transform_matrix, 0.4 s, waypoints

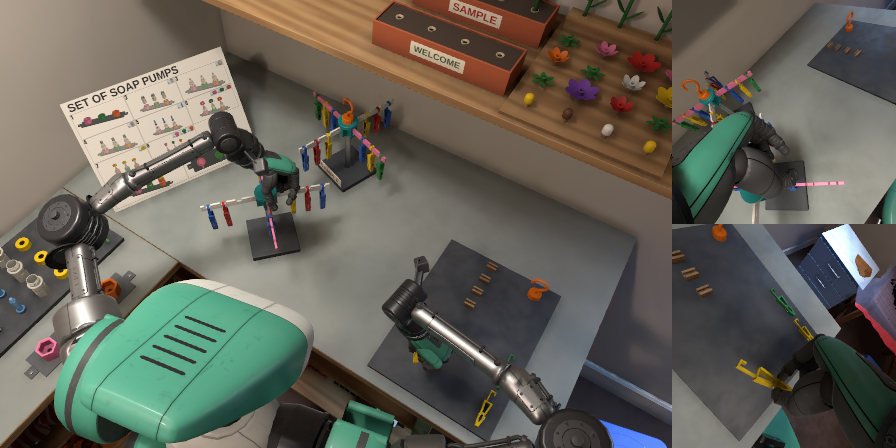R 369 -246 112, 0 27 -96, 5 -96 -27, 2, tips 15 36 124, 16 59 126, 6 45 62, -10 43 56, -22 42 51. L 534 117 241, -26 -6 -96, -79 58 17, 10, tips 15 -29 124, 15 -65 126, 6 -44 74, -10 -40 66, -22 -39 60. Base. Camera -103 -246 1181, 54 20 -82, 35 -94 0
right matrix: 0.999 0.048 -0.003 0.369 0.047 -0.961 0.272 -0.246 0.010 -0.272 -0.962 0.112; gripper: 0.002; thumb: 0.015 0.036 0.124; index: 0.016 0.059 0.126; middle: 0.006 0.045 0.062; ring: -0.010 0.043 0.056; little: -0.022 0.042 0.051
left matrix: -0.552 -0.793 -0.257 0.534 -0.809 0.584 -0.062 0.117 0.199 0.174 -0.964 0.241; gripper: 0.010; thumb: 0.015 -0.029 0.124; index: 0.015 -0.065 0.126; middle: 0.006 -0.044 0.074; ring: -0.010 -0.040 0.066; little: -0.022 -0.039 0.060
base: 0.000 0.000 0.000

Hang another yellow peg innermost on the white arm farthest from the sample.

right matrix: 0.910 0.395 -0.125 0.411 0.388 -0.709 0.589 -0.149 0.144 -0.585 -0.798 0.165; gripper: 0.001; thumb: 0.017 0.047 0.121; index: 0.018 0.048 0.122; ring: -0.010 0.043 0.055
left matrix: -0.040 -0.806 -0.590 0.535 -0.880 0.308 -0.362 0.078 0.474 0.504 -0.722 0.258; index: 0.015 -0.064 0.126; little: -0.021 -0.039 0.060
